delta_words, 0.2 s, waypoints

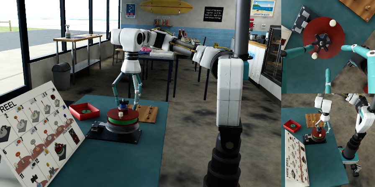R -31 367 1023, 0 100 0, 100 0 -10, 86, tips 0 -52 200, 42 24 199, -42 24 199. Base. Camera 540, 1 29 96, 100 -5 0

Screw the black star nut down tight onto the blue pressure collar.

R left 28 away 26 ccw 2 close 4t500503500i497499500m502499500 B500500500
